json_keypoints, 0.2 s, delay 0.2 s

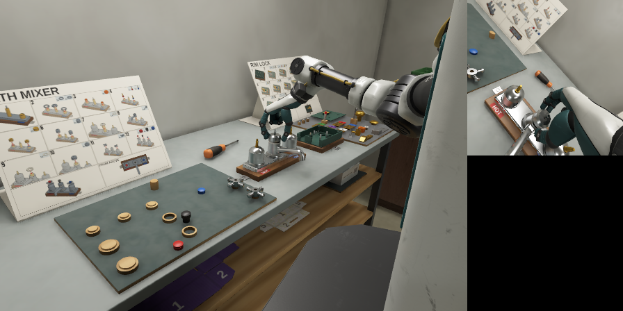R 463 -647 101, 1 0 -100, 100 9 1, 39, tips 15 20 125, 24 73 125, 6 74 126, -10 40 66, -21 39 59. Base. Camera 79 219 434, 48 -78 -39, -85 -53 2
{"arm": {"points": [461.6, -647.3, 220.6, 433.3, -649.9, 100.3, 491.8, -644.9, 100.8], "thumb": [14.7, 19.9, 124.6], "index": [24.1, 73.5, 125.2], "middle": [5.9, 73.7, 125.7], "ring": [-9.6, 39.9, 65.8], "little": [-21.1, 39.4, 59.3]}, "base": [0.0, 0.0, 0.000]}

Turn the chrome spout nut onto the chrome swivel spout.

{"arm": {"points": [462.3, -647.2, 220.0, 439.6, -653.9, 99.8, 487.9, -641.1, 100.3], "thumb": [14.8, 21.7, 124.6], "index": [24.1, 69.5, 125.2], "middle": [5.9, 67.7, 125.7], "ring": [-9.7, 40.6, 64.9], "little": [-21.2, 38.6, 59.8]}, "base": [0.0, -0.1, 0.000]}
